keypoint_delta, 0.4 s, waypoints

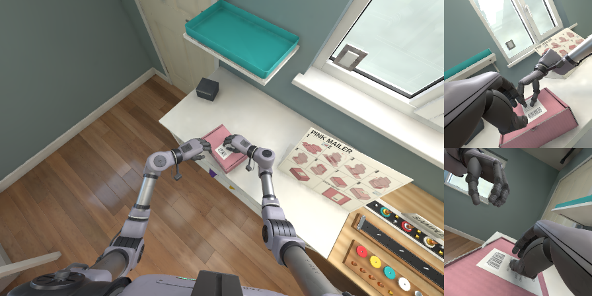R 26 768 307, -57 79 23, -56 -57 60, 11, tips 15 34 124, 22 60 125, 5 61 126, -12 61 122, -31 62 109. L -76 685 236, 43 89 16, -71 44 -55, 26, tips 15 -26 124, 22 -67 125, 5 -67 125, -13 -68 122, -33 -68 109. Base. Head 7 69. Camera 1644, 0 93 36, 100 0 0

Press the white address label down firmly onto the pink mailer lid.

R500506501502502496497497502t499497501i500500500m500499499r500500500l500500500 L500500500496502498502498503t500500500i500500500m500501500r500501500l500500500 B500500500
